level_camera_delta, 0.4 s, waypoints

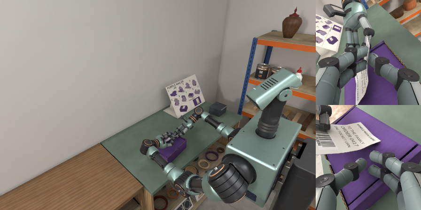R 104 909 1083, -73 54 -42, -28 33 90, 2, tips 0 -11 145, 12 10 147, -12 7 146. L 63 859 998, 68 30 67, 45 55 -70, 0, tips 0 6 145, 12 -6 147, -12 -7 146. Base. Camera 1008, -2 51 86, 100 4 0

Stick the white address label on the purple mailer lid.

R502506502500500499507t500500500i500500500m500515504 L489474508500500500500t500492496i500508497m500505497 B500499500
